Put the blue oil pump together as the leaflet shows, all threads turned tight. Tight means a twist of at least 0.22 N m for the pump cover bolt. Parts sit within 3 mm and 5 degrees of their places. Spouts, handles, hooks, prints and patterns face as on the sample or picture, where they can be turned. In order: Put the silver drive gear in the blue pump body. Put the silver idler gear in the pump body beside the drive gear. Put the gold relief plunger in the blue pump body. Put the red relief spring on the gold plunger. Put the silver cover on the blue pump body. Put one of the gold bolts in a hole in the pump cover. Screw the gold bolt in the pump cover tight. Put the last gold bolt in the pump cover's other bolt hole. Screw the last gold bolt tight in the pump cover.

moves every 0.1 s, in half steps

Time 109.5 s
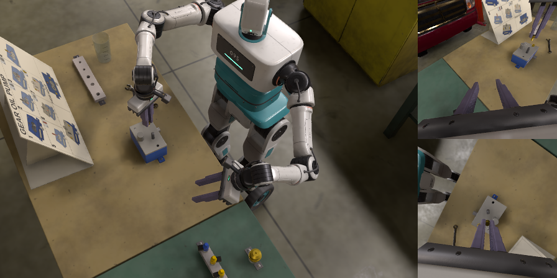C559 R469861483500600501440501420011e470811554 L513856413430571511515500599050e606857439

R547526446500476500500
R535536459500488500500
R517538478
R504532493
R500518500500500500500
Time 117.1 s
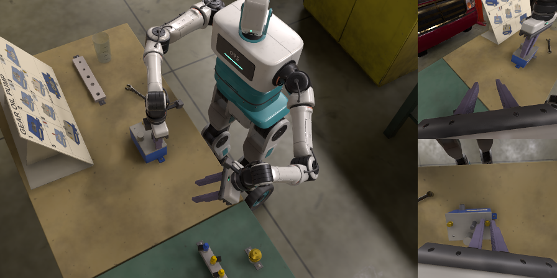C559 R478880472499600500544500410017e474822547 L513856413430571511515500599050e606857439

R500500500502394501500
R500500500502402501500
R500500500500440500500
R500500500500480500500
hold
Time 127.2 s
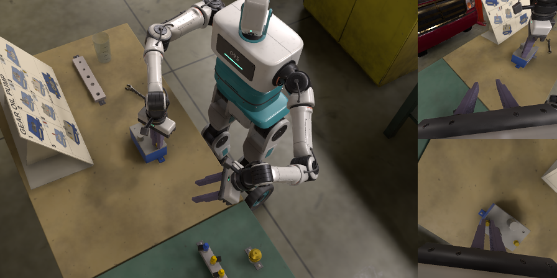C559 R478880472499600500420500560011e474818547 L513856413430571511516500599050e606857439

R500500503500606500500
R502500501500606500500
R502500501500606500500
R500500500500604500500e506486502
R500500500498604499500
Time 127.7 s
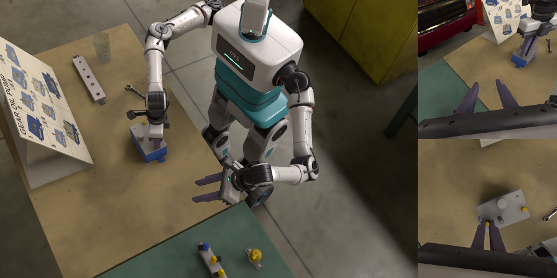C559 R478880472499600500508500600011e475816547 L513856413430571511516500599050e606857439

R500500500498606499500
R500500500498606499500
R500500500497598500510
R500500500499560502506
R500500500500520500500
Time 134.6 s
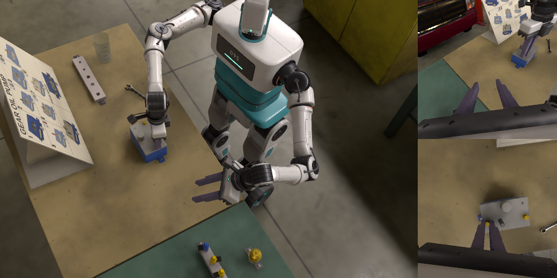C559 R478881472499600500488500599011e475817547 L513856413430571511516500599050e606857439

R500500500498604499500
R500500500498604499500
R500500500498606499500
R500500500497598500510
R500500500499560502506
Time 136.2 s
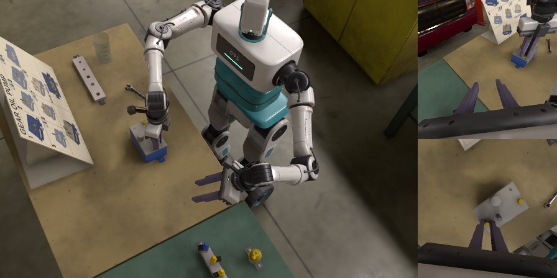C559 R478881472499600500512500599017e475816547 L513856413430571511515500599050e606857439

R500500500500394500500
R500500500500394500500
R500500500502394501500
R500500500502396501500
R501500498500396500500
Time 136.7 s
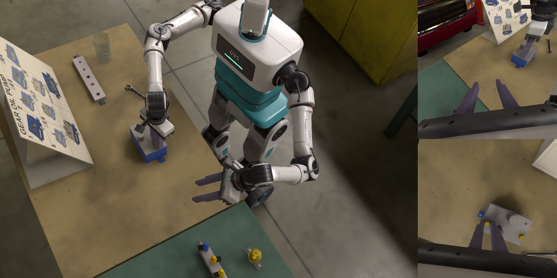C559 R478881472499600500423500563017e474818547 L513856413430571511515500599050e606857439

R500500500500394500500
R499500502502394501500
R500500500502396501500
R501500498502396501500
R500500500500394500500
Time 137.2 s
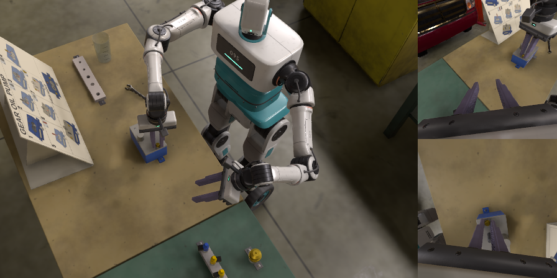C559 R478881472499600500402499478017e474820547 L513856413430571511515500599050e606857439

R500500500501394498500
R500500500503394500500
R500500500502394501500
R500500500500396500500
R500500500500396500500
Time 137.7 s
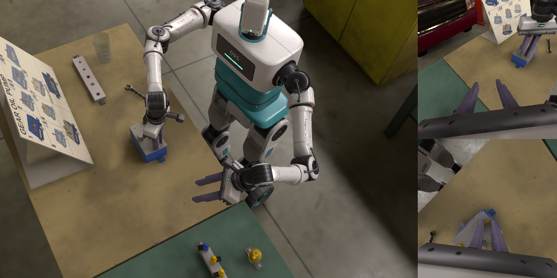C559 R478881472499600500467500406017e474821547 L513856413430571511515500599050e606857439

R500500500502394501500
R500500500502394501500
R500500500502396501500
R500500500500396500500
R500500500501394498500
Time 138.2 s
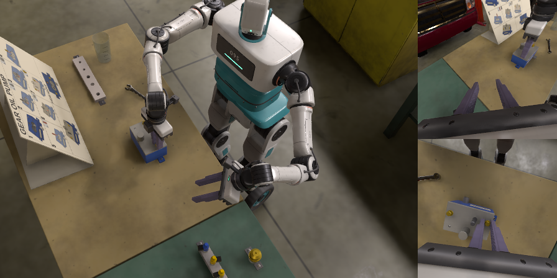C559 R478881472500600499569500428017e473822547 L513856413430571511516500599050e606857439

R500500500502402501500
R500500500502440501500
R500500500500480500500
R500500500500496500500
R500500500500500500482
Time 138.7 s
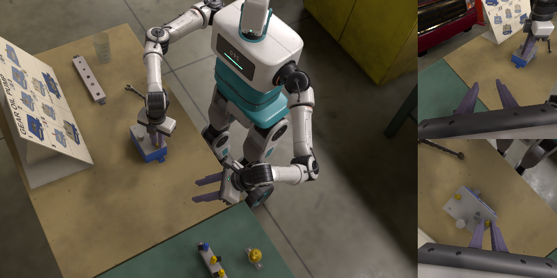C559 R478881472499600500591500459017e474823547 L513856413430571511515500599050e606857439

hold
hold
hold
hold
hold
R500500500500544500500
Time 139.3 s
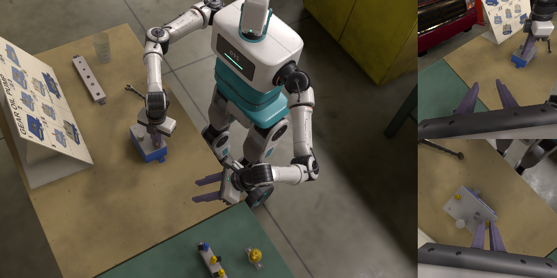C559 R478881472500600500589500454011e474823546 L513856413430571511515500599050e606857439

R500500500500588500500
R500500500500600500500
R500500500500602500500
R499502502497602500500
R499502502497602500500
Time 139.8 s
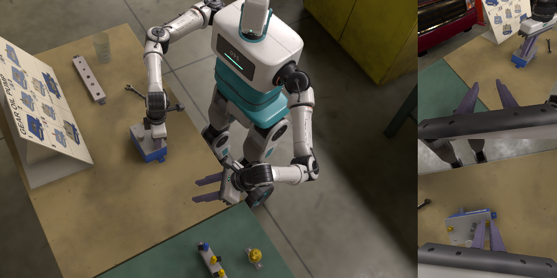C559 R478881472499600500523500403011e474822547 L513856413430571511515500599050e606857439

R499502502498604499500
R500502500498604499500e502488501
R500502500498602499500
R499502502498602499500
R499502502498602499500
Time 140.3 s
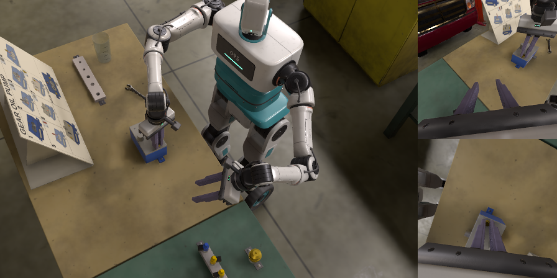C559 R478881472499600500425499434011e474820547 L513856413430571511515500599050e606857439

R499502502498602499500
R499502502500602500500
R499502502500604500500
R499502502500604500500
R499502502498602499500
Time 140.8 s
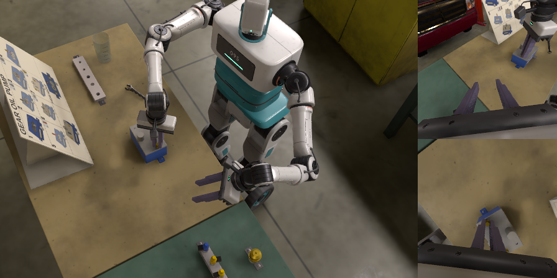C559 R478881472499600500404499526011e475819547 L513856413430571511515500599050e606857439

R499502502497602500500
R499502502500602500500
R499502502500602500500
R500502500500602500500
R500502500500604500500
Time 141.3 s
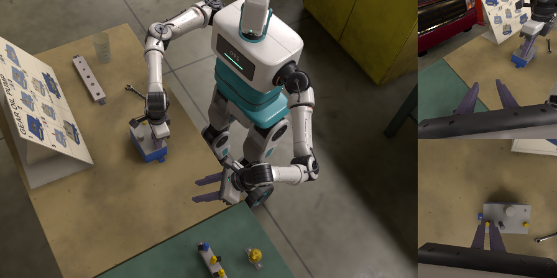C559 R478881472499600500468500595011e475817547 L513856413430571511516500599050e606857439

R500502500498604499500
R500502500498602499500
R500502500498594499510
R500502500500558500506
R500502500500520500500
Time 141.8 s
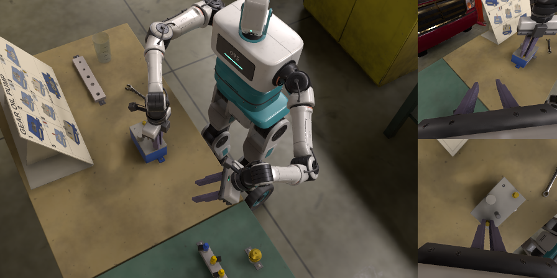C559 R478881472499600500541500591011e475816547 L513856413430571511516500599050e606857439

hold
hold
hold
R500498500
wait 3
R500500500500462500500
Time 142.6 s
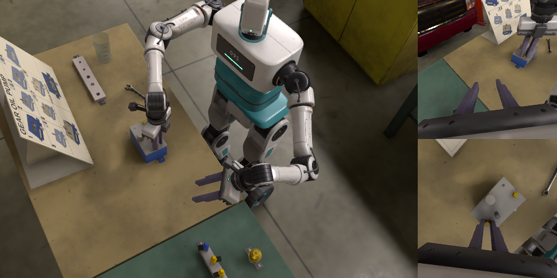C559 R478881472499600500541500591017e475816547 L513856413430571511515500599050e606857439

R500500500500424500500
R500500500500410500500
R500500500502408501500
R500500500502408501500
R500500500500410500500
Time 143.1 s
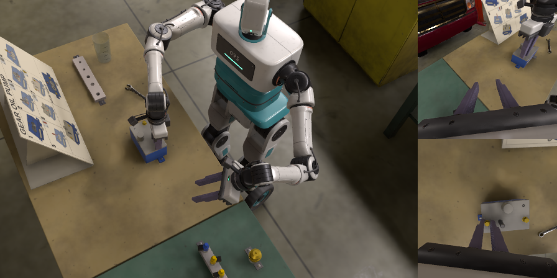C559 R478881472499600500462499593017e475818547 L513856413430571511515500599050e606857439

R500502500500410500500
R500500500500408500500
R501500498500408500500
R500500500502410501500
R500500500502410501500
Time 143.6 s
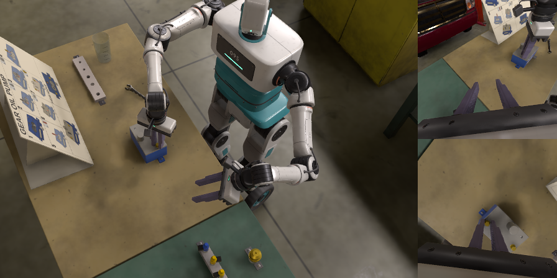C559 R478881472499600500408499539017e474819547 L513856413430571511515500599050e606857439

R500500500500416500500
R500500500500448500500
R500500500500482500500
R500500500
R500500500500500500482
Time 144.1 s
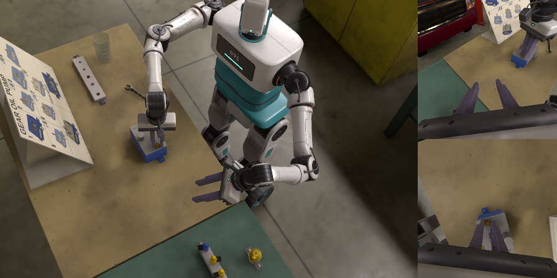C559 R478881472499600500400499490017e474820547 L513856413430571511515500599050e606857439

hold
hold
hold
hold
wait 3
R500500500500532500500
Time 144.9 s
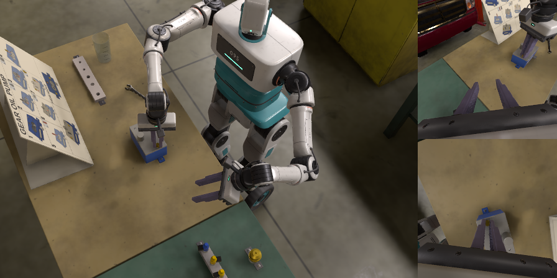C559 R478881472499600500400499491011e474820547 L513856413430571511515500599050e606857439

R500500500500562500500
R500500500500572500500
R500500500498574499500
R500500500498576499500
R500500500500570500500
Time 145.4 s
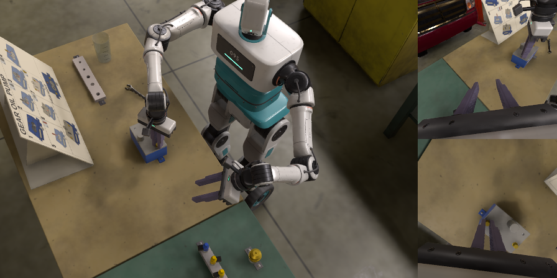C559 R478881472500600500415500552011e474819547 L513856413430571511515500599050e606857439

R500500500500544500500
R500500500500520500500
hold
hold
R500500500500524500500
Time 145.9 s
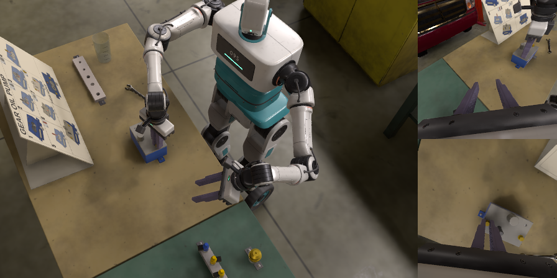C559 R478881472500600500426500568011e474819547 L513856413430571511515500599050e606857439

R500500500500542500500
R500500500500532500500
hold
hold
R498500499500502500510
R497500500500502500505
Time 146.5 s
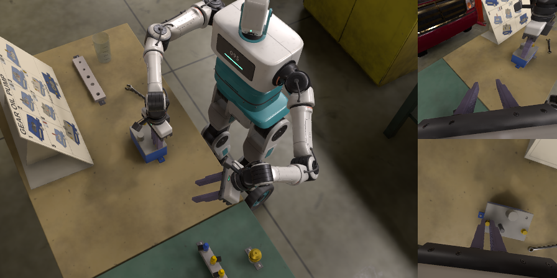C559 R478881472500600500441500580013e474819547 L513856413430571511515500599050e606857439

hold
hold
R500500500
hold
hold
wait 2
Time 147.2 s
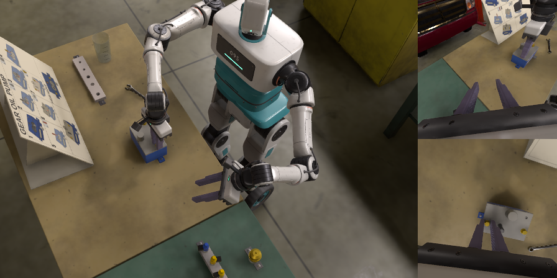C559 R478881472500600500441500581018e474819547 L513856413430571511515500599050e606857439

R500484500
R500464500
R502446501
R503438503500500500540
R505444515502500501540
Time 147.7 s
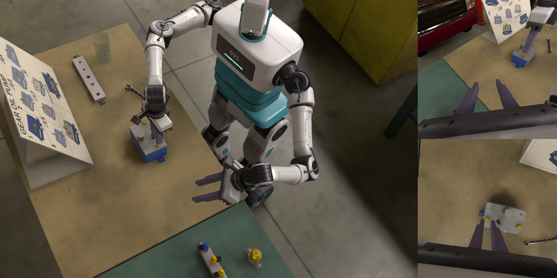C559 R478870472500600500441500581018e476814547 L513856413430571511515500599050e606857439

R511456530502500501540
R513456543500500500540
R515452547500500500540e476466540
R513460537500500500524e485470532
R509472523
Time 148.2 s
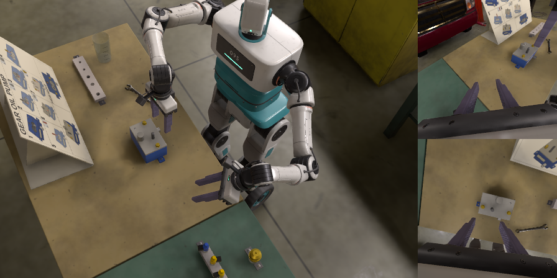C559 R481858482499600499441500581069e472805556 L513856413430571511516500599050e606857439

R504486511501500498500
hold
hold
hold
hold
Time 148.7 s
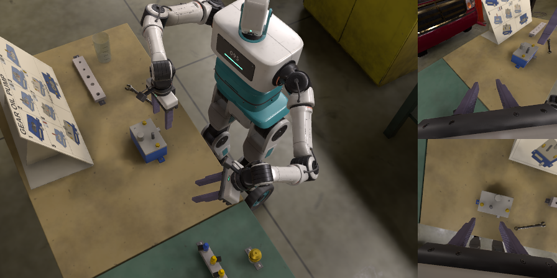C559 R482856484499600500441500581069e471804557 L513856413430571511515500599050e606857439

hold
hold
hold
hold
hold
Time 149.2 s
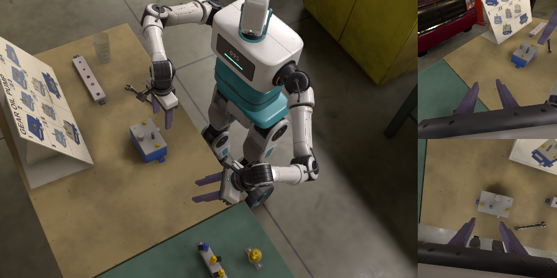C559 R482856484499600500441500581069e471804557 L513856413430571511516500599050e606857439

done
